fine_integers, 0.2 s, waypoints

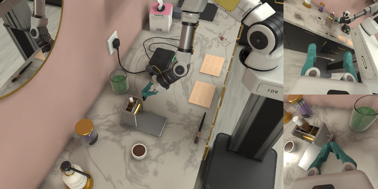R 175 -561 98, 41 -66 -63, -84 -53 0, 0. L 367 109 315, -19 -89 -41, -96 7 28, 72. Camera 776 -272 938, -55 -28 -79, -39 92 -6
17548,-56126,9798,21983,-12074,10496,0,36706,10895,31526,15267,-13721,6650,7200

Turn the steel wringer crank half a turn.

17559,-56241,9095,22022,-12136,10470,0,36741,10718,31527,15269,-13730,6639,7200
